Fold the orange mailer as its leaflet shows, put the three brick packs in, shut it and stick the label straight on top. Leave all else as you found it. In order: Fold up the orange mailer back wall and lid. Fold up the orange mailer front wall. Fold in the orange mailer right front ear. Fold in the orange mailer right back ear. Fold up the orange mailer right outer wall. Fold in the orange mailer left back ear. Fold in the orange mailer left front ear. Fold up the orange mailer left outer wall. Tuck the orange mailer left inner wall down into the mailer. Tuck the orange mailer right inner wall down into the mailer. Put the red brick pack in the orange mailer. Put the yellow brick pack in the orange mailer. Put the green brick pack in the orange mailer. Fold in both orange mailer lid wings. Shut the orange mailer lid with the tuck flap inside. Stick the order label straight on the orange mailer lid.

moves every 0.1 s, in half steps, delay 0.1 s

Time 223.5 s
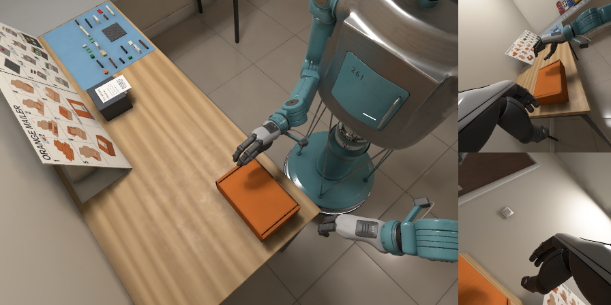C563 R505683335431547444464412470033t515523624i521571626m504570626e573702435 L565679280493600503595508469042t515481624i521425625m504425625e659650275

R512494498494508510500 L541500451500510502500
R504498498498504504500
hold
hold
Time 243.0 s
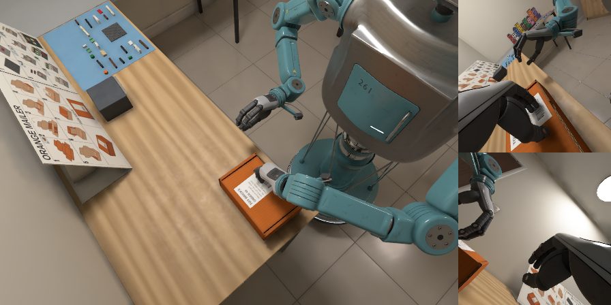C563 R504693371429542443465409477021t515529625i521565625m505564625e546679475 L524701324499600499563500423040t515481624i521426625m504426625e605665284

Lm500498500
hold
Lm500498501
R500502500 Lt500501500m500498501
Li501499500
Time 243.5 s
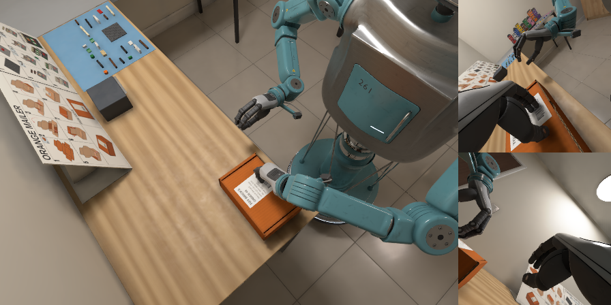C563 R504693371429542444465409477021t515529625i521565625m505564625e546679475 L524701324499600500563500423041t515481624i521425625m504425625e605665284

R498502500
R498502500
Lm500498501
hold
Rt500496500i500505500m499505500 L502502498t500506500i500494500m500492501
Rt500490500i500510500m499510500 L502482498t500513500i500487500m500485501
Ri500509500m500510500 L500464498t500513500i499485500m500481501
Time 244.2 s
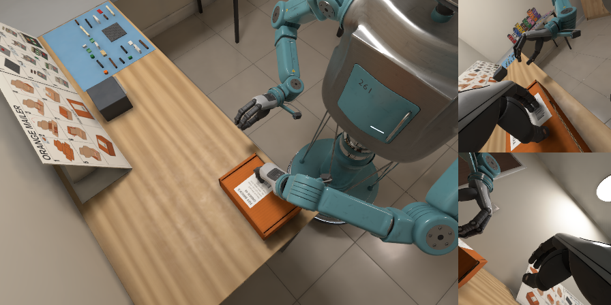C563 R504693371429542444465409477023t515528625i521566625m504565625e546679475 L525701323500600499563500423044t515483624i522424625m504424625e605665284

Rm500506500 L498456500t500508500i499492500m500491500
L502458498i500499500m500500499
L506462490
L515468480i500501500
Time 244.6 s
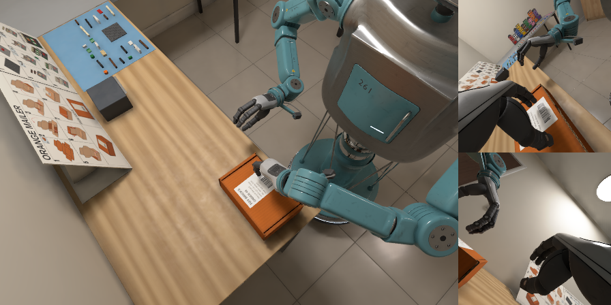C563 R504693371429542444465409477041t515519625i521575625m504575625e546679475 L525693323500600499563499423070t515495625i521411625m504409626e604662283

L523470471t500499500m500501500
L529470461
L538472449
L544476441e545484463
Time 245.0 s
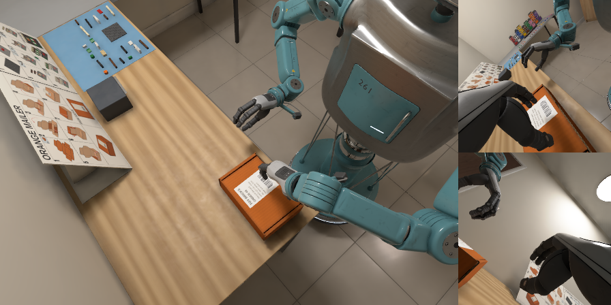C563 R504693371429542444465409477041t515519625i521575625m504575625e546679475 L530686316500600499563499423068t515495624i521412625m504412625e609659277

L550480433
L556480426
L562486418
L554490428500500498500
